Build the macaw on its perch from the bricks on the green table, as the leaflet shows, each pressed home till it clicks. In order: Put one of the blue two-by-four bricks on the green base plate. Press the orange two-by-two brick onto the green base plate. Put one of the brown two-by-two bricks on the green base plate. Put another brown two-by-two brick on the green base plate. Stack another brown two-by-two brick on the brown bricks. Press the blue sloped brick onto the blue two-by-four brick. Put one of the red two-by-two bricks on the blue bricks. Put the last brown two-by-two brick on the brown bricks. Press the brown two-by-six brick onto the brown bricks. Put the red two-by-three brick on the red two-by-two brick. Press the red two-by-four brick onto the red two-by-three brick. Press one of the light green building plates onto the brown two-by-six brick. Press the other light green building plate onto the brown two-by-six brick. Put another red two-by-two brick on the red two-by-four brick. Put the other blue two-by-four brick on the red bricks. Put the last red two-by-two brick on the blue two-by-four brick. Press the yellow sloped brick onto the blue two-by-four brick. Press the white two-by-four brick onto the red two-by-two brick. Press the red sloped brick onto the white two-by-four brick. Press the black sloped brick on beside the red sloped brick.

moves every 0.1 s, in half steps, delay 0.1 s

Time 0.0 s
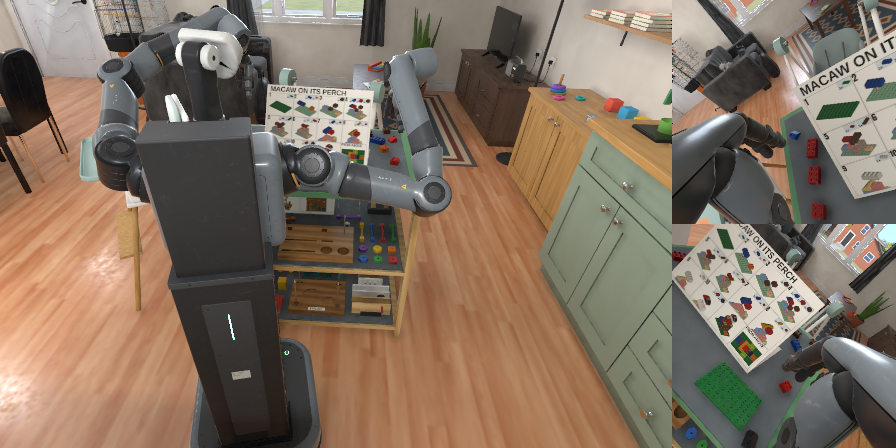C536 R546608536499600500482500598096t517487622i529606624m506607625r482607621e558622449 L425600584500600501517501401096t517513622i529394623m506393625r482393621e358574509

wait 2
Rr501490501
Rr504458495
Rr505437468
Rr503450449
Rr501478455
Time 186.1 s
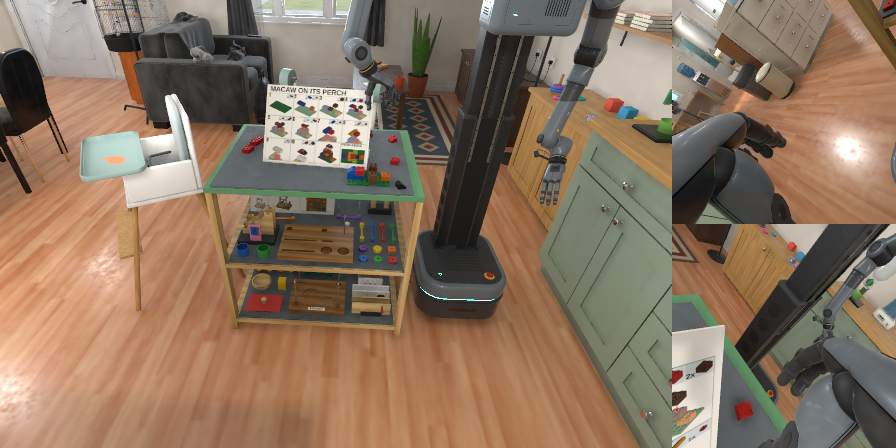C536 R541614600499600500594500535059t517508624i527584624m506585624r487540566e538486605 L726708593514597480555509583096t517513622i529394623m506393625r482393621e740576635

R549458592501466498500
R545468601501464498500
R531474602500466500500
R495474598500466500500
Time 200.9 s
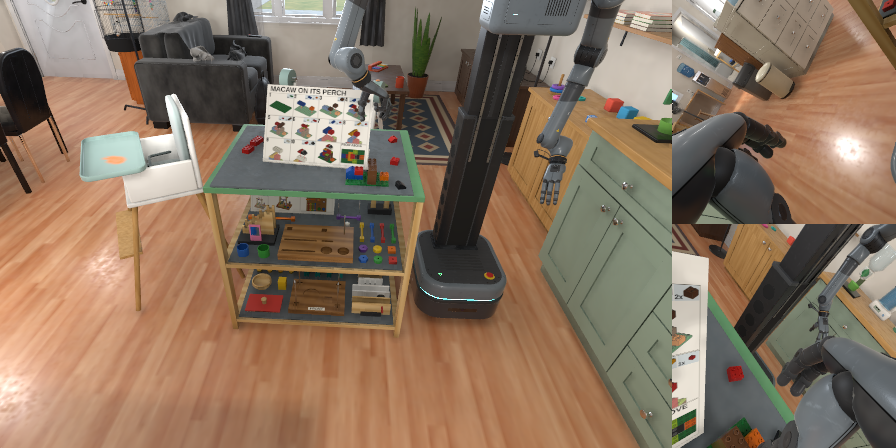C536 R533616578499600500593501537059t517509624i527584625m506584625r487540566e535496606 L726708593514597480555509583096t517513622i529394623m506393625r482393621e740576635

R487422536503476499500
R491434525501484498500
R494456513
R496472507501498498500
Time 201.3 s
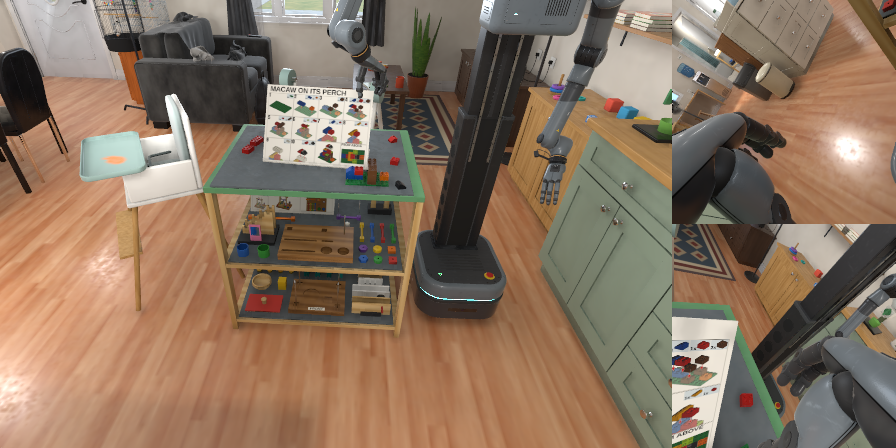C536 R530599587499600500584501554059t517509624i527584625m506584625r487540566e541480607 L726708593514597480555509583096t517513622i529394623m506393625r482393621e740576635

hold
R499496502
hold
R500500500
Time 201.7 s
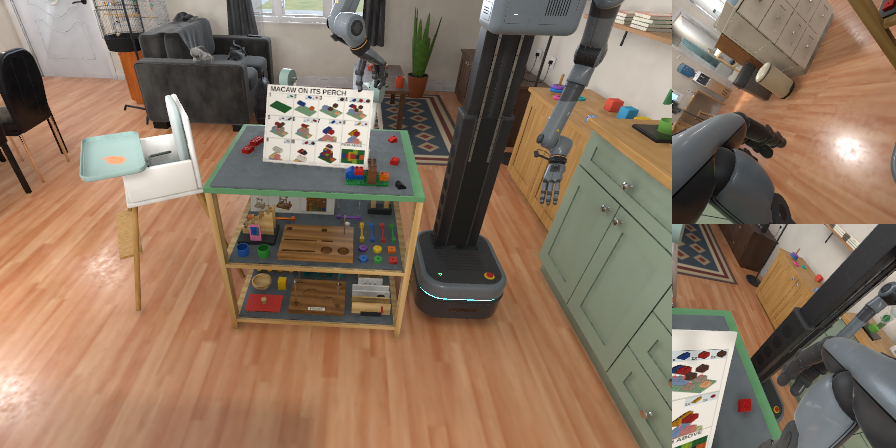C536 R529596588500600500584500555059t517509624i527584625m506584625r487540566e542477607 L726708593514597480555509583096t517513622i529394623m506393625r482393621e740576635

hold
B506500500
B515500499
B526500498
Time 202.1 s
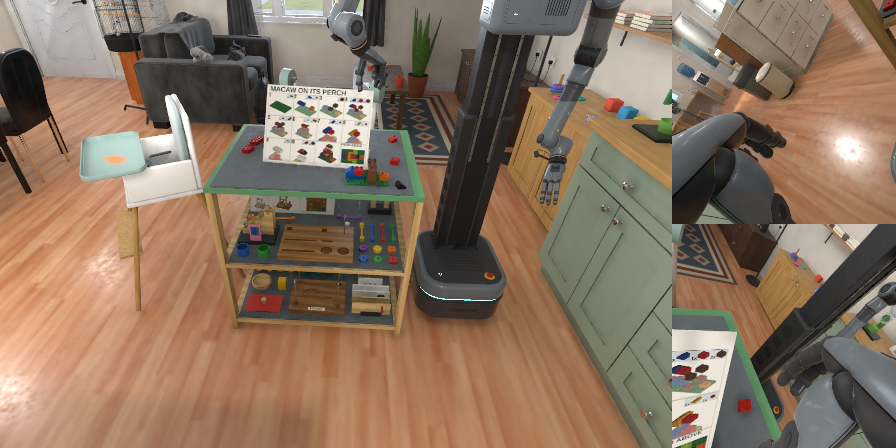C536 R529596587500600500584500555059t517509624i527584625m506584625r487540566e542477606 L726708592514597480555509583096t517513622i529394623m506393625r482393621e740576634

B537500497
B546500497
B554500496
B559500496
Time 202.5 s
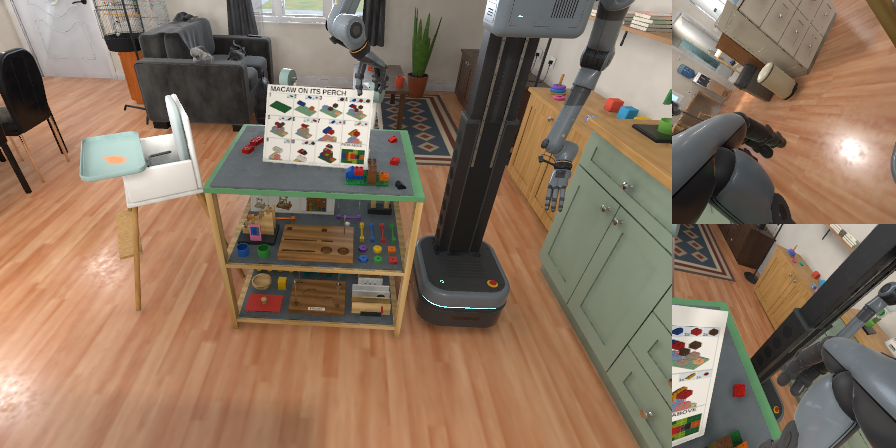C536 R528596574500600500584500554059t517509624i527584625m506584625r487540566e542477592 L725708577514597480556509582096t517513622i529394623m506393625r482393621e739576619

R500500500 B564500495
B567500495
B568499494
B567499494
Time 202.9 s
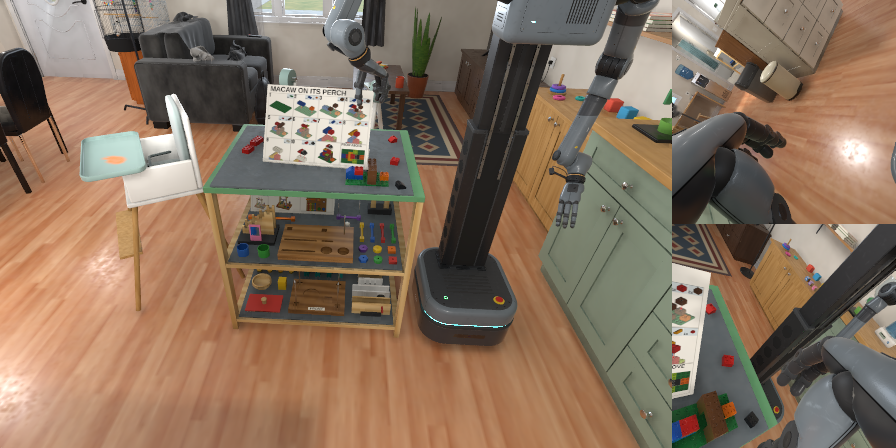C536 R527596548500600500585500553059t517509624i527584625m506584625r487540566e540477567 L724708549513597480557509582096t517513622i529394623m506393625r482393621e738576591

B563500496
B559500498
B552500497
B545500496
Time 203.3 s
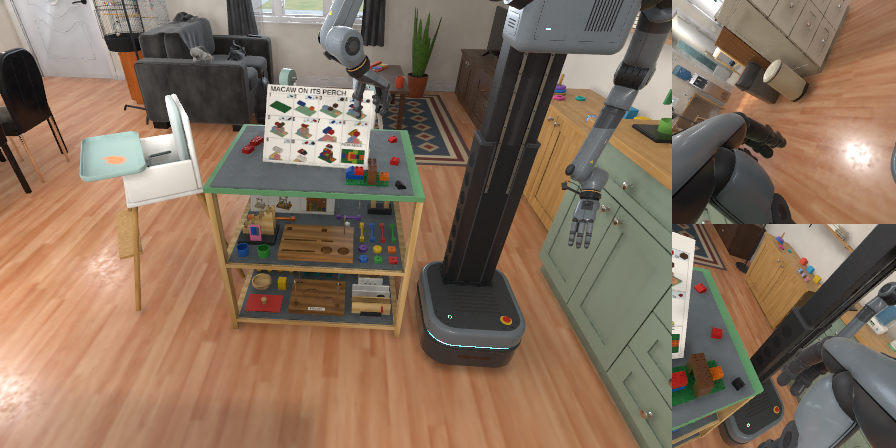C536 R525596521500600500586500552059t517509624i527584625m506584625r487540566e539477541 L722708521513597480558509581096t517513622i529394623m506393625r482393621e737576563

B535500498
B524500498
B513500499
B505500499
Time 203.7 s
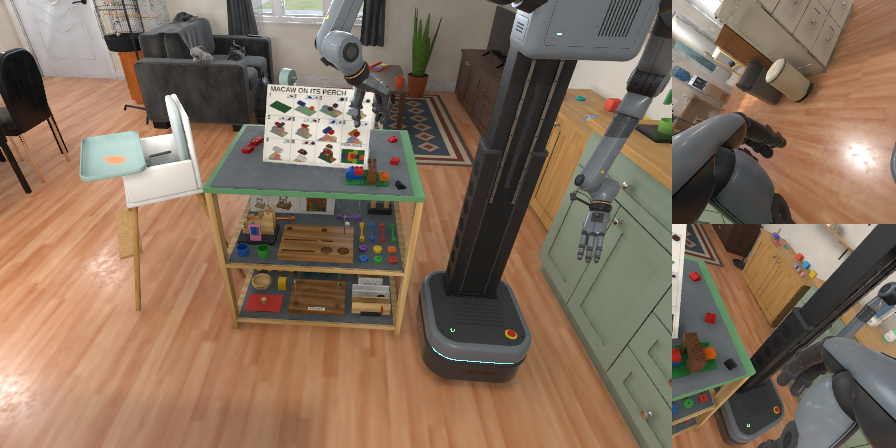C536 R524596506500600501586500551059t517509624i527584625m506584625r487540566e538477526 L720708504513597480559508581096t517513622i529394623m506393625r482393621e736576546

B503500495
B505500488
B509500480
B512500473
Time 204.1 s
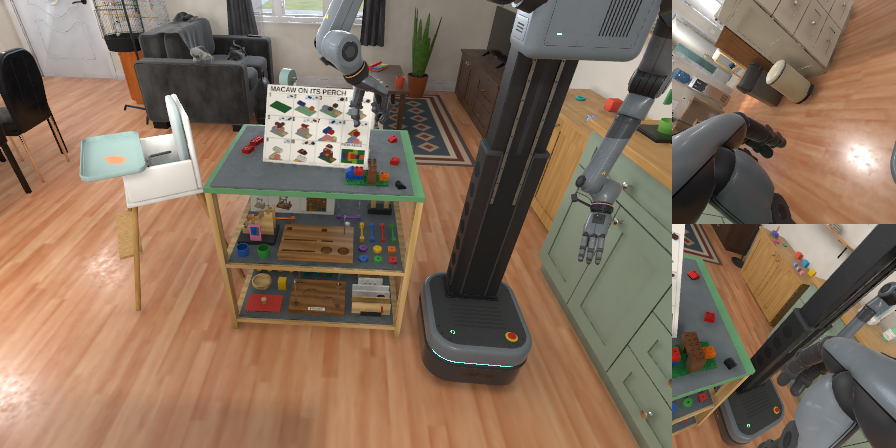C536 R523596508500600500587500550059t517509624i527584625m506584625r487540566e537477526 L720708502513597479560509580096t517513622i529394623m506393625r482393621e736576543

R499502494 B515499466
B518499460
R500500504 B521499455
B524499451
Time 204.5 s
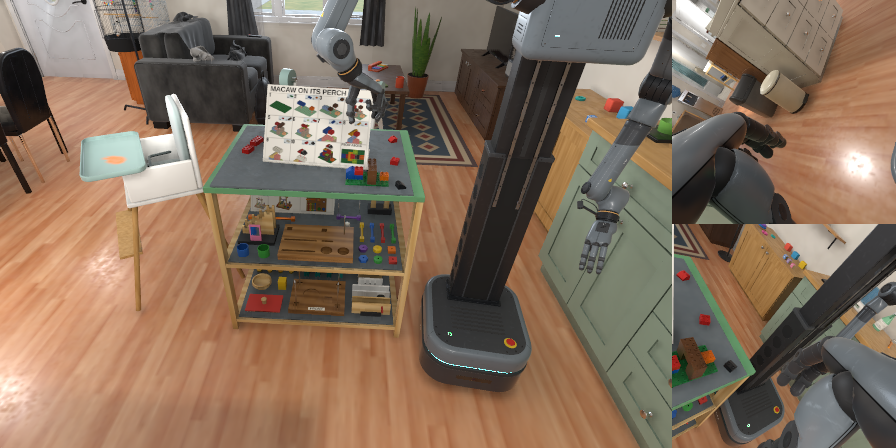C536 R520596514500600500591500541059t517509624i527584625m506584625r487540566e536477531 L715708489511597478567509573096t517513622i529394623m506393625r482393621e735576528

L498500499 B526499444
R499500497 B529498438
B531498433
B533498431
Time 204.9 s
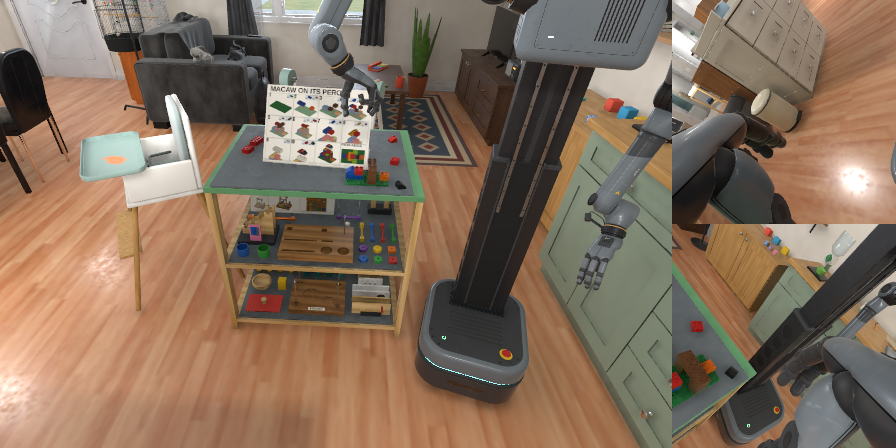C536 R517596527500600500597500525059t517509624i527584625m506584625r487540566e535477540 L705708469507597477579509561096t517513622i529394623m506393625r482393621e731576505

B535498428
B536497423
B537497419
B538497419
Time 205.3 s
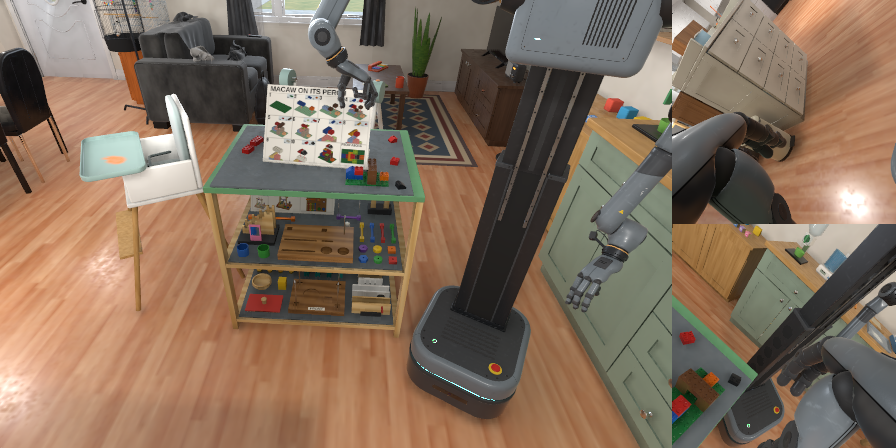C536 R516596543500600500600500504059t517509624i527584625m506584625r487540566e537477552 L687708446502597476590509543096t517513622i529394623m506393625r482393621e720576475

L500500500 B540497418
R499500502 B540497415
B540496415
B540496415
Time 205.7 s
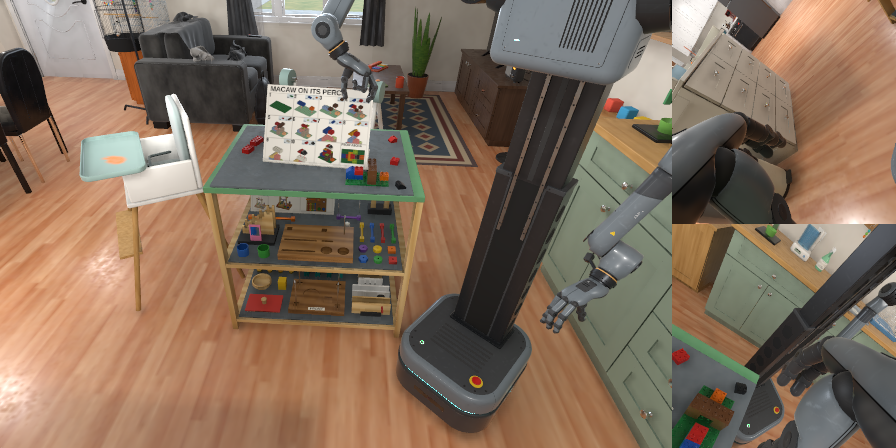C536 R518596561500600500598500479059t517509624i527584625m506584625r487540566e541477565 L660708424496597476598509519096t517513622i529394623m506393625r482393621e700576444

B540496416
B540497419
B538497421
B537497422
